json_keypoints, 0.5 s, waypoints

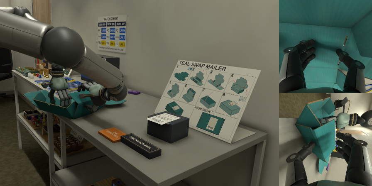R 553 -96 95, -9 95 -31, -3 30 95, 59, tips 0 -40 145, 23 37 146, 0 37 146, -23 37 146. L 498 93 20, 0 0 -100, -34 94 0, 58, tips 0 39 145, 23 -36 146, 0 -36 146, -23 -36 146. Base. Camera 82 -1060 367, 61 76 -22, 78 -62 4
{"right": {"points": [563.5, -210.2, 131.4, 553.8, -108.5, 57.0, 551.5, -84.4, 132.3], "thumb": [0.0, -39.7, 144.8], "index": [23.0, 37.3, 146.4], "middle": [0.0, 37.1, 146.4], "ring": [-23.0, 37.2, 146.3]}, "left": {"points": [497.5, 93.3, 139.8, 484.4, 129.4, 19.7, 510.7, 56.3, 20.0], "thumb": [0.0, 39.2, 144.6], "index": [23.0, -36.4, 145.9], "middle": [0.0, -36.1, 145.9], "ring": [-23.0, -36.3, 145.9]}, "base": [0.0, 0.0, 0.000]}

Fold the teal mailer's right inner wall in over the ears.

{"right": {"points": [547.4, -158.5, 143.3, 538.5, -63.7, 60.2, 535.8, -33.1, 133.1], "thumb": [0.0, -39.4, 144.9], "index": [23.0, 37.5, 146.6], "middle": [0.0, 38.2, 146.6], "ring": [-23.0, 37.3, 146.5]}, "left": {"points": [497.6, 96.1, 128.3, 483.3, 134.9, 8.3, 510.4, 57.3, 8.2], "thumb": [0.0, 40.2, 145.6], "index": [23.0, -40.4, 147.9], "middle": [0.0, -39.1, 146.9], "ring": [-23.0, -40.3, 147.9]}, "base": [0.1, -0.1, 0.000]}
